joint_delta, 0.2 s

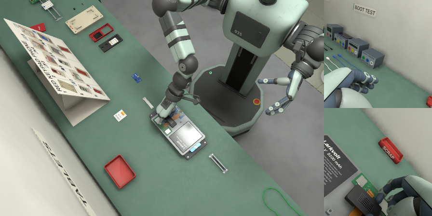R joints 117 13 58 94 59 13 2, 574 -67 875, 2 7 -100, 98 -18 0, 12, tips 17 22 92, 18 55 92, 5 38 53, -9 36 47. L joints 159 62 82 144 82 0 66, 417 194 1158, 59 -64 -48, -69 -72 11, 81, tips 13 10 103, 18 -89 104, 3 -89 105, -11 -90 102. Torso joints 644. Base. Camera 884 181 1911, -30 -26 -92, -62 79 -2

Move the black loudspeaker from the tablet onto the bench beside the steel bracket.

R508503502503503496499488t502514493i500485493m500500500r500500500 B500500500
